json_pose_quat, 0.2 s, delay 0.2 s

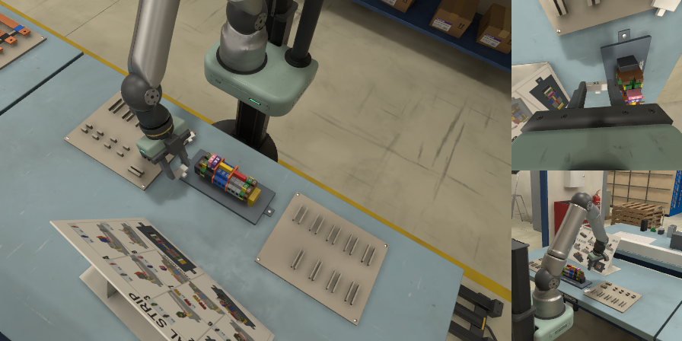R 503 101 95, 5 34 -94, -99 15 0, 39. Base. Camera 817 411 840, -48 -17 -86, -51 85 12
{"arm": {"position": [0.503, 0.101, 0.095], "rotation": [0.130, -0.642, 0.747, 0.113], "gripper": 0.039}, "base": [0.000, 0.000, 0.000]}

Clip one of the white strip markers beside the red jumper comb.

{"arm": {"position": [0.502, 0.101, 0.095], "gripper": 0.029}, "base": [0.000, 0.080, 0.002]}
